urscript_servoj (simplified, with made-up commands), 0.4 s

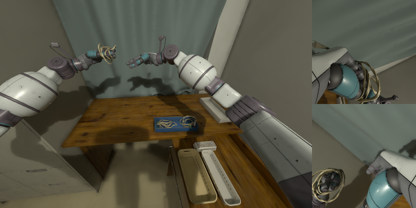R joints 93 22 -58 76 108 -49 49, 818 157 580, -40 88 -27, 92 37 -14, 79, tips 21 -9 153, 22 128 153, 8 54 93. L joints 75 56 -40 90 142 -37 33, 790 241 647, -9 -99 14, -100 9 0, 0, tips 22 -53 153, 31 -65 156, 6 -57 153. Torso joints 521. Base. Head 0 36. Camera 173 2 751, 81 0 -58, 0 -100 0
right: servoj([1.6261, 0.3828, -1.0052, 1.3182, 1.8932, -0.8588, 0.8574])
right: rq_move(85)
right: set_thumb([0.021, -0.009, 0.153])
right: set_index([0.022, 0.128, 0.153])
right: set_middle([0.008, 0.054, 0.093])
left: servoj([1.3030, 0.9752, -0.6894, 1.5774, 2.4764, -0.6432, 0.5780])
left: rq_move(255)
left: set_thumb([0.022, -0.053, 0.153])
left: set_index([0.031, -0.065, 0.156])
left: set_middle([0.006, -0.057, 0.153])
set_torso([0.521])
set_base([0.000, 0.000, 0.0000])
set_head([0.0018, 0.6210])

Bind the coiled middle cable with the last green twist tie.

right: servoj([1.6665, 0.5055, -1.0595, 1.3351, 1.8316, -0.9717, 0.7958])
right: rq_move(115)
right: set_thumb([0.021, 0.000, 0.153])
right: set_index([0.022, 0.117, 0.155])
left: servoj([1.3039, 0.9333, -0.7104, 1.5806, 2.4478, -0.5842, 0.5880])
left: set_thumb([0.023, -0.065, 0.148])
left: set_index([0.029, -0.052, 0.151])
left: set_middle([0.005, -0.057, 0.152])
set_torso([0.522])
set_base([0.000, 0.000, -0.0004])
